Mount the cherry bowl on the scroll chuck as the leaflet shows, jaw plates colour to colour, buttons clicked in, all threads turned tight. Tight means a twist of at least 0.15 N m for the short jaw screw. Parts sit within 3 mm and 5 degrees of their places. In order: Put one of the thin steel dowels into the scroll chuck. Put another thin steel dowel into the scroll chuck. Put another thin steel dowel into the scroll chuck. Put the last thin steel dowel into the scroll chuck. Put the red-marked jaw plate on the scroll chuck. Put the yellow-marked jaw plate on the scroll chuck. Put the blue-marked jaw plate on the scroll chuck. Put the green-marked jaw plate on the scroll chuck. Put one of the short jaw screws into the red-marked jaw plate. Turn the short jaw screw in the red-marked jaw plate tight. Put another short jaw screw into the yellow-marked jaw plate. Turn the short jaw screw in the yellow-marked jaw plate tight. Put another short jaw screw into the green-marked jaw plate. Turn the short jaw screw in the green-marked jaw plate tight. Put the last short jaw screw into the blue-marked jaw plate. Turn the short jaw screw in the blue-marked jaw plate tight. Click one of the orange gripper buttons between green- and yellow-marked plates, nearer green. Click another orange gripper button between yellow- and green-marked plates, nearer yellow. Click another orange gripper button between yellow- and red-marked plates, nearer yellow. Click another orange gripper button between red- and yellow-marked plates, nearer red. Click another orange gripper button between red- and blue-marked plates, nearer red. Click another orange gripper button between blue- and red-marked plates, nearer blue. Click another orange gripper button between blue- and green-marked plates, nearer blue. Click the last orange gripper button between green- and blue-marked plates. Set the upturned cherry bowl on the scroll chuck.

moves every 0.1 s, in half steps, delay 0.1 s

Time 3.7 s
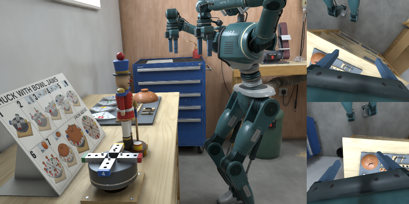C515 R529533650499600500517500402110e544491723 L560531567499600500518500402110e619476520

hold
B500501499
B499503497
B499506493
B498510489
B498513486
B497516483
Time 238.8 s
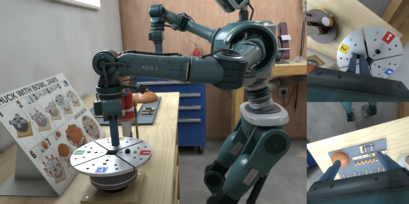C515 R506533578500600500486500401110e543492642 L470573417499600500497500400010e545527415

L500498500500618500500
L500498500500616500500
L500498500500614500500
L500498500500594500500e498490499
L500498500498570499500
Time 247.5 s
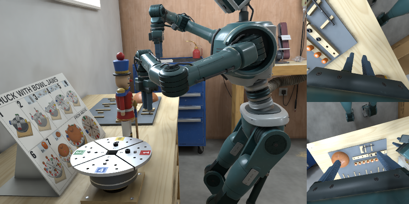C515 R506533578499600501486500401110e543492642 L485581528499600500562500422025e512539456

L442514600502470501500
L444514597500470503500e479492604
L450512586500472503500e487488595
L457512571502478501500
L470522546502486501500
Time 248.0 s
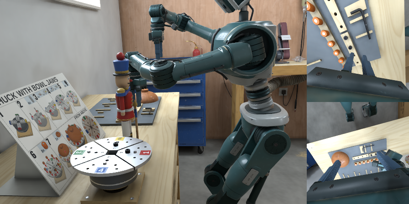C515 R506533578499600501486500401110e543492642 L474584549499600499578500438025e507538482

L484528523502492501500
L492526506
L497518500
hold
L500502500
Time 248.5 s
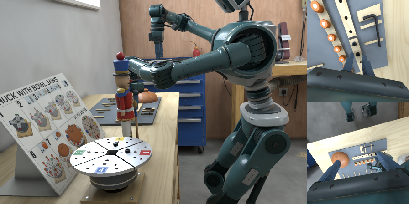C515 R506533578499600500486500401110e543492642 L471589552499600500580501441025e507540486

hold
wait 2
L498512499
L498522499
L498522499
L500514500
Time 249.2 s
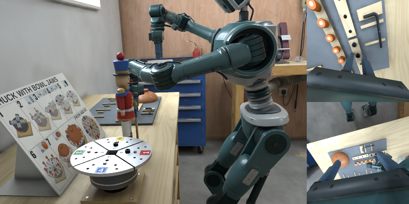C515 R506533578499600500486500401110e543492642 L471592552499600500580501440025e508541486

L500508500
hold
hold
L500500500500500500475
hold
hold
